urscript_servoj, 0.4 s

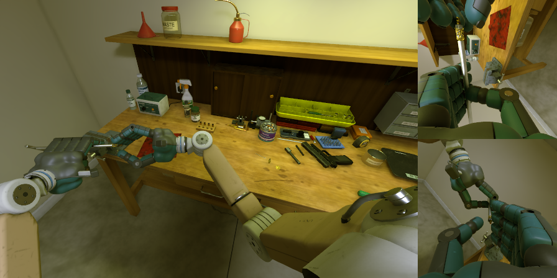R joints 22 5 89 86 -61 -22, 616 12 286, 41 91 0, 66 -29 69, 18, tips 0 -23 180, 43 20 183, 14 20 183, -14 20 183, -43 20 183. L joints 19 6 109 23 -65 -14, 670 139 249, 81 -36 -46, -42 19 -89, 0, tips 0 -29 148, 43 -48 185, 14 -48 185, -14 -48 185, -43 -48 185. Torso joints 687. Camera 95 -39 694, 67 -36 -65, -46 -89 0
servoj([0.3764, 0.0903, 1.5455, 1.4927, -1.0703, -0.3908]) # right
rq_move(226) # right
set_thumb([0.000, -0.023, 0.180]) # right
set_index([0.043, 0.020, 0.183]) # right
set_middle([0.014, 0.020, 0.183]) # right
set_ring([-0.014, 0.020, 0.183]) # right
set_little([-0.043, 0.020, 0.183]) # right
servoj([0.3254, 0.1065, 1.8957, 0.4072, -1.1286, -0.2443]) # left
rq_move(255) # left
set_thumb([0.000, -0.029, 0.148]) # left
set_index([0.043, -0.048, 0.185]) # left
set_middle([0.014, -0.048, 0.185]) # left
set_ring([-0.014, -0.048, 0.185]) # left
set_little([-0.043, -0.048, 0.185]) # left
set_torso([0.687])

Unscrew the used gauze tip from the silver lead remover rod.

servoj([0.3749, 0.0893, 1.5540, 1.4866, -1.0719, -0.0163]) # right
rq_move(227) # right
set_middle([0.014, 0.020, 0.184]) # right
set_ring([-0.014, 0.021, 0.183]) # right
set_thumb([0.000, -0.034, 0.146]) # left
set_index([0.043, -0.037, 0.184]) # left
set_middle([0.014, -0.037, 0.184]) # left
set_ring([-0.014, -0.037, 0.184]) # left
set_little([-0.043, -0.037, 0.184]) # left
